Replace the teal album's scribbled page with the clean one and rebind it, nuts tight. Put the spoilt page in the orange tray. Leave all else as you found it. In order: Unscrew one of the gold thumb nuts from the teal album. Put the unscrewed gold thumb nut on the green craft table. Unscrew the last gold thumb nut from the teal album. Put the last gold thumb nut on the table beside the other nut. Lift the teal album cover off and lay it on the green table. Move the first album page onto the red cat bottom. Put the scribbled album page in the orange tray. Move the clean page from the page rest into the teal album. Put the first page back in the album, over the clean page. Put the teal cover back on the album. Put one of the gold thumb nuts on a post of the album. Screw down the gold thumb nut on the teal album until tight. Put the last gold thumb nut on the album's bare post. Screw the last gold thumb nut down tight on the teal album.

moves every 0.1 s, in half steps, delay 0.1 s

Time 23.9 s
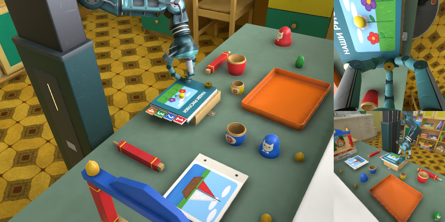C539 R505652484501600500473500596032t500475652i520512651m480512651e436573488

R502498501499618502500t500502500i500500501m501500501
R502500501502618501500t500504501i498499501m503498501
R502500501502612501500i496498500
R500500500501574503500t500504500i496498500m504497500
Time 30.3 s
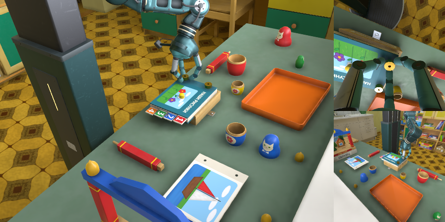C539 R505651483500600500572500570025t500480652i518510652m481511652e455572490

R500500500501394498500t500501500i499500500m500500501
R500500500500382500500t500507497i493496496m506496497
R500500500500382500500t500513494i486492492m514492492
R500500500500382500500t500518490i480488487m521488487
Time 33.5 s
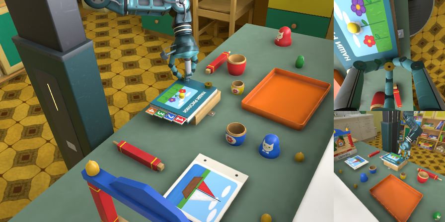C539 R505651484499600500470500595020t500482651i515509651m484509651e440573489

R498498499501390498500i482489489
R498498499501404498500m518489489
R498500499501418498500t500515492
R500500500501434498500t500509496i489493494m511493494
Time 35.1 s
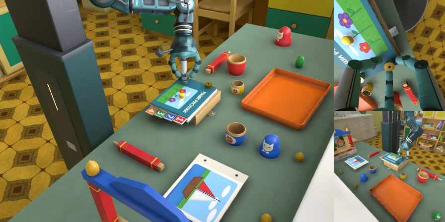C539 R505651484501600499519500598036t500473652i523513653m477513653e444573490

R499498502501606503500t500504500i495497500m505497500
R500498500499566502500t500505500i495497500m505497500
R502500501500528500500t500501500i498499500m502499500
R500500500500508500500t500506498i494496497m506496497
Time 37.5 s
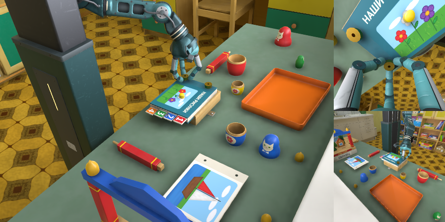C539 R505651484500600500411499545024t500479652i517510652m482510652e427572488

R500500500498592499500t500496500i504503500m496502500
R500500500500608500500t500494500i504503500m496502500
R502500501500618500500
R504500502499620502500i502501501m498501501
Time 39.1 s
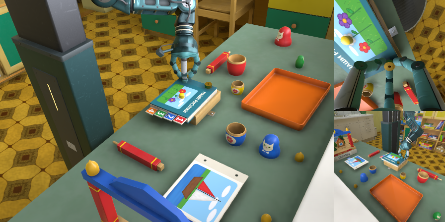C539 R505651484499600500488500599020t500482652i516509651m484509652e442573489

R497498501501382498500
R497498501501384498500
R497500501501398498500
R498500499501412498500
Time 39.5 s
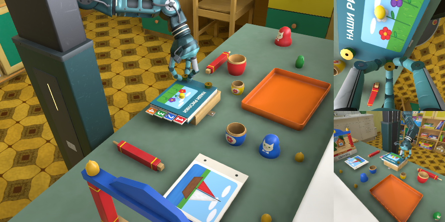C539 R505651484499600500421499561019t500482652i516509651m484509652e429572488

R498498499501424498500t500514494i485492492m516491491
R498498499499446497500t500505498i494497497m506496497
Rt500499500i501500500m499500500
R498500499500518500500t500499500
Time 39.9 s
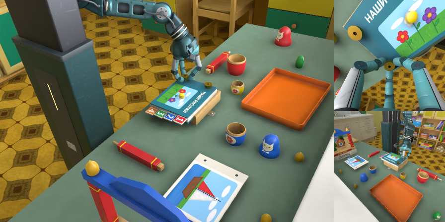C539 R505651484500600499404500527022t500481652i517510652m483510652e426572489

R498500499502552501500t500498500i501501500m499501500
R500500500502572501500i502501500m499501500
R502500501500590500500t500495499i505503500m496502499
R502500501498606499500t500494500m495503500
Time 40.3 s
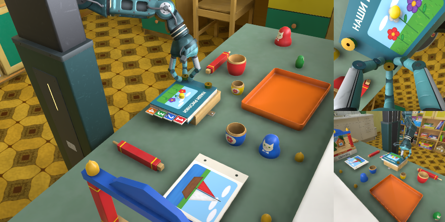C539 R504651484499600500421499561026t500479653i518510652m482511652e428572488

R504500502498616499500t500494500i504502501m495503500
R502500501500618500500t500498500m497502501
R502498501500618500500
R502500501499618502500t500502500i499499500m501500500
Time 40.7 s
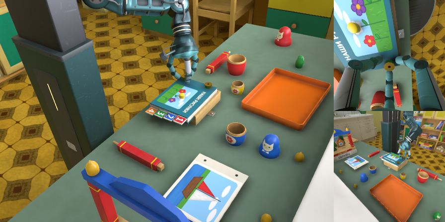C539 R505651484501600500500500600037t500473652i523513652m477513652e443573489

R501500503501618503500t500505500i496498500m504498500
R499500502501614503500
R500498500499584502500t500505500i496498500m504498500
R500498500500540500500t500505500i496498500m504498500
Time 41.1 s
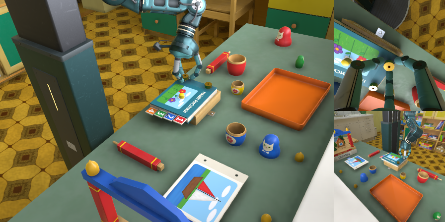C539 R505651484500600500565500576029t500478652i520511652m480512652e453572491

R500500500502476501500i496498500m504498500
R500500500502420501500t500501499i498499499m502499499
R500500500500390500500t500505497i492496496m507496496
R500500500501382498500t500512494i485492491m513492492
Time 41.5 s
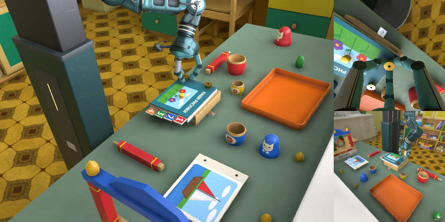C539 R505651484500600500534500594022t500480652i517510652m483510652e449572490

R500500500501382498500t500516492i480488488m519489489
R500500500501382498500
R500500500500382500500i482489489m517490490
R498498499501384498500i482489489
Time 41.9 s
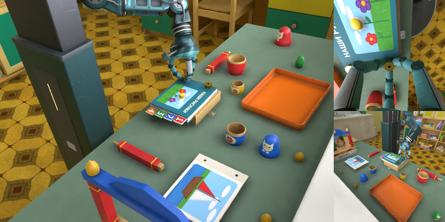C539 R505651484499600500452499588019t500482651i515509651m484509651e435573488

R498498499501396498500
R500500500501412498500i482489489
R500500500501422498500t500513494i484490491m515491492
R500498500501444498500t500506497i492495496m507496496
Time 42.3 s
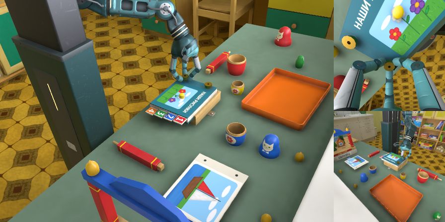C539 R505651484499600500408499539019t500482651i515509651m484509651e427572489

R500498500499470497500t500499500i499500500m499500500
R500500500500508500500t500499500i501500500
R500500500500546500500t500498500i501501500m499501500
R500500500500570500500t500498500i502501500m499501500
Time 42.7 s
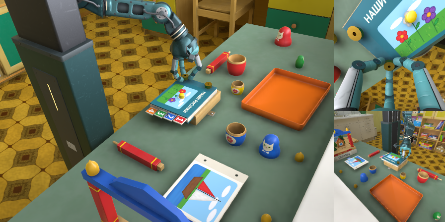C539 R505651484500600500406500535023t500480652i517510652m483510651e426572489

R500500500500586500500t500497500i503502500m497502500
R500500500500602500500t500497500
R502500501500614500500t500498500
R502500501499618502500t500498500i503501500m498501500
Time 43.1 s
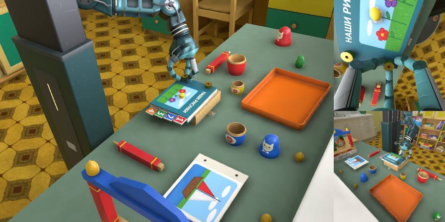C539 R505651484500600501456500590030t500476652i520511652m480512651e435573488

R502500501499618502500m498501501
R502500501499618502500t500499501i501500501
R501500503499618502500t500503501i497498501m502499501
R501500503501618503500m503498501
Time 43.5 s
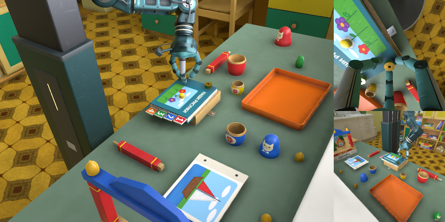C539 R505651484501600500527500596034t500475652i522512652m478513652e446573490

R500500500501590503500t500505500i495497500m504498500
R500500500502550501500t500505500i496498500m505497500
R500500500500518500500t500503499i496498498m504498498
R500498500t500508496i489494494m511494494
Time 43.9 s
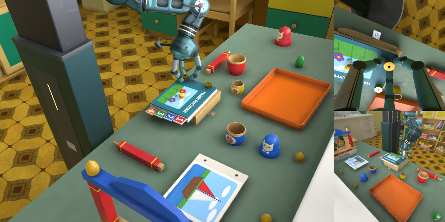C539 R505651484500600500573500569023t500480653i517510653m483510653e456571490

Rt500514493i482489489m517490490
Rt500517492i479488487m520488488
Rt500516492
hold
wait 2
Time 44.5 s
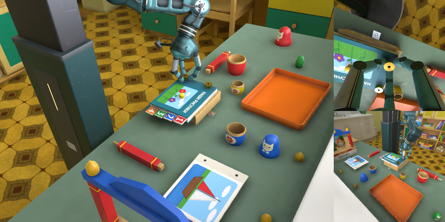C539 R505651484500600500573500569019t500482652i515509651m484509651e456571490

R500496500
hold
hold
R499498502500492500500
R499500502500454500500
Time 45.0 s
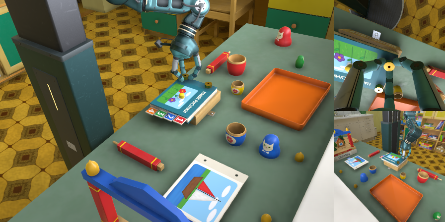C539 R505651484500600500572500569019t500482652i515509651m484509651e455572490

R500500500500412500500
R498498499500388500500
R498496499500382500500
R498498499500382500500
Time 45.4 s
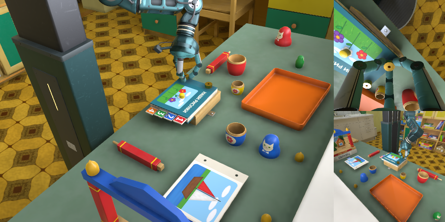C539 R505651484500600500519500598019t500482652i515509651m484509651e445573490

R498498499501382498500
R498498499501382498500
R500498500501384498500
R500498500501400498500
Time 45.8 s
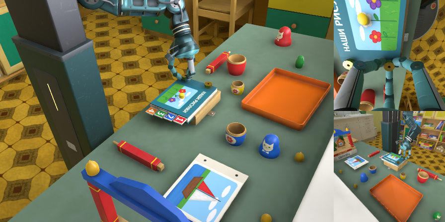C539 R505651484499600500448500585019t500482651i515509652m484509651e434573488

R500498500501414498500
R500498500501424498500t500512495i485491492m514492493
R500498500501448498500t500504499i495497498m505497498
Rt500499500i501500500m499500500
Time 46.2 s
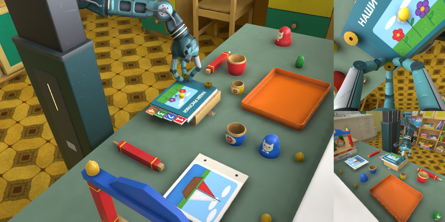C539 R505651484500600500405500532020t500482652i515509652m484509651e426572489

R498500499500522500500t500499500
R498502499499556502500t500498499i501501499m499501499
R500500500500574500500t500498499i502501499m498501499
R502500501500590500500t500495500i505503500m496503500
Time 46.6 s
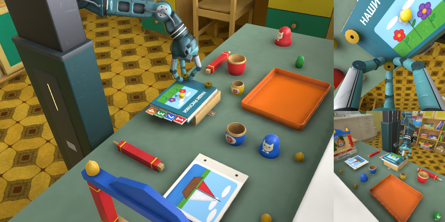C539 R505651484500600500413500550024t500479652i517510652m482510651e428572488

R500500500500608500500i505503501m495503501
R502498501497618501500
R502500501499618502500
R502500501499618502500t500499500i501501500
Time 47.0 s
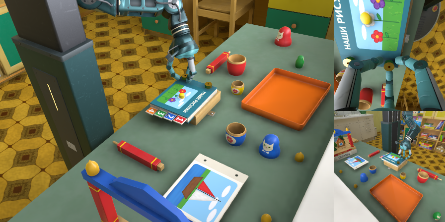C539 R505651484500600500462500592034t500475652i522512652m478513652e436573488

R502500501499618502500t500501500i498499500m501499500
R502498501499618502500t500504500i496498500m504498500
R500500500502612501500
R500500500502578501500t500504500i496498500m504498500
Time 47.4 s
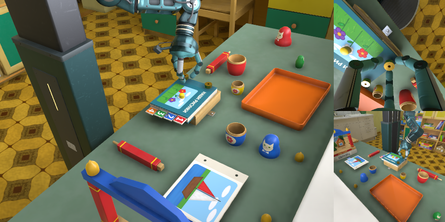C539 R505651484500600500543500590032t500475652i521512652m478512652e450572491

R500500500499534502500t500504500i496498500m504498500
R498500499499470502500t500504500m504498500
R500500500500416500500t500503499i495497498m504498498
R497500501500388500500t500508496i488493493m511494494
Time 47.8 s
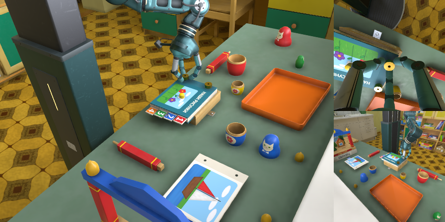C539 R505651484500600500565500576024t500480652i517510653m482510652e454572491

R497500501500382500500t500514493i481489488m518490489
R498500499501382498500t500515492i480488487m519489488
R500500500501382498500i481489489m519489489
R500500500501384498500
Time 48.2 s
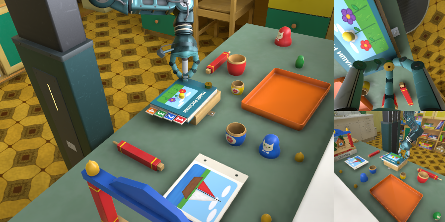C539 R505651484500600500489500599020t500482651i515509651m484509651e442573489

R498498499501384498500
R498498499501396498500
R498500499501410498500
R500500500501424498500
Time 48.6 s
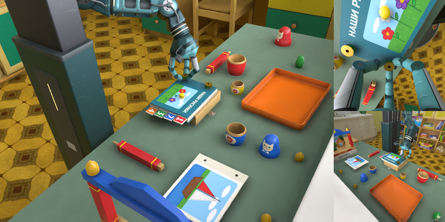C539 R505651484499600500417500555020t500482651i515509651m484509651e427572488

R500496500501446498500
R500490500501472498500
R500482500
R500478500
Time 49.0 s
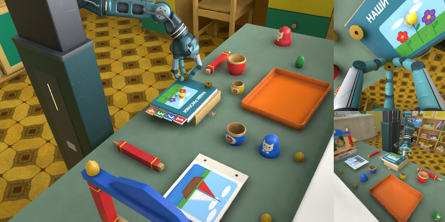C539 R505650484500600499403500526020t500482651i515509651m484509651e425572489

R500482500
hold
hold
hold
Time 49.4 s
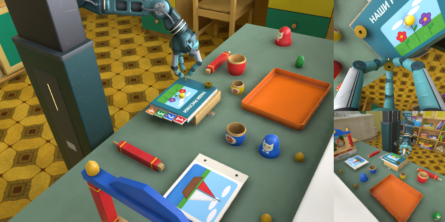C539 R505647484500600500403500526020t500482651i515509651m484509651e424571489

hold
hold
R502502501
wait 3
R506494505
R514488513500504500500
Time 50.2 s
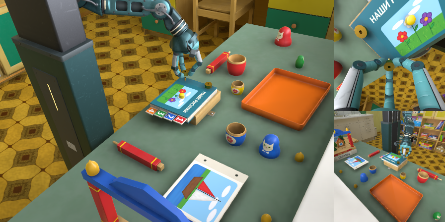C539 R505647484500600500403500526020t500482651i515509651m484509651e424571489

R528480525500508500500
R539476534500512500500
R547476541500512500500
R545480540500512500500
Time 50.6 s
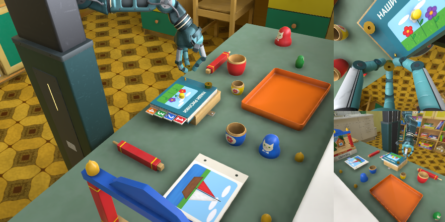C539 R510644488500600500405500530020t500482651i515509651m484509651e429572488

R535486533502510501500
R525490521502508501500
R513496511
hold
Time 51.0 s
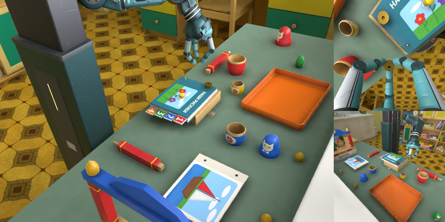C539 R518640495500600500407500538020t500482651i515509651m484509651e438573489

hold
hold
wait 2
R498498499
Re498514499
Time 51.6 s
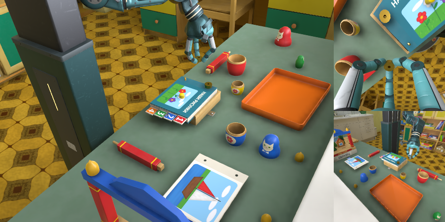C539 R518640496500600500407500538020t500482651i515509651m484509651e438573489

R500500500e498524499
Re498524499
hold
hold
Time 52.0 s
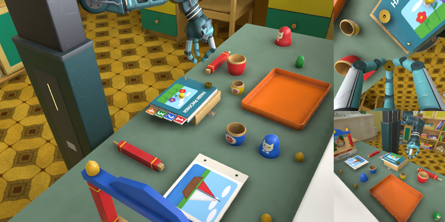C539 R518640496500600500407500538020t500482651i515509651m484509651e437576488

hold
hold
R502510501498504499500
R505524504498510499500
R509546509500518500500
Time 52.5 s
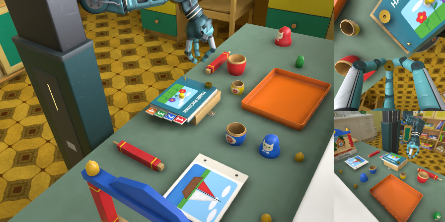C539 R518641495500600500408500539020t500482651i515509651m484509651e438577488

R513562511500524500500
R514574511500526500500
R514576511500524500500
R510568507500518500500
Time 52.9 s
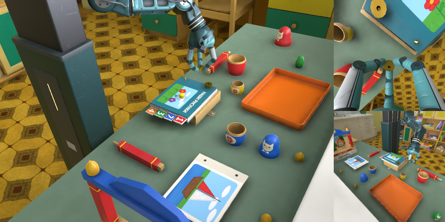C539 R521653498500600500415500552020t500482651i515509651m484509651e444577490

R506552505500510500500
R501534503500506500500
R499520502
R500512500
